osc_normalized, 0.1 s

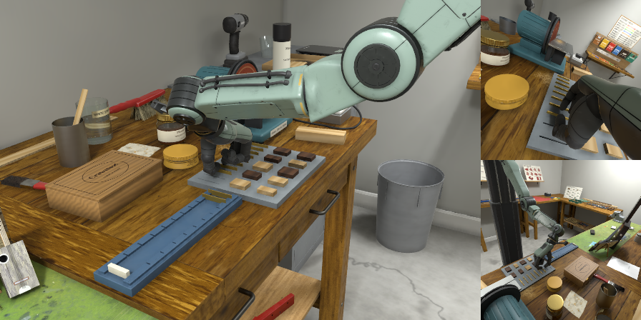R 718 -93 24, 20 -13 -97, -10 -99 11, 2, tips 22 41 129, 24 72 130, 8 52 89, -13 49 79. Base. Camera 151 649 463, 52 -75 -41, -83 -56 -2

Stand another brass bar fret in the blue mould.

[0.003, 0.003, -0.016, 0.000, 0.000, 0.000, 0.96, 0.000, 0.000, 0.000, 0.000, 0.000, 0.000, 0.000, 0.000, 0.000, 0.000, 0.000, 0.000, 0.000, 0.000, 0.000]
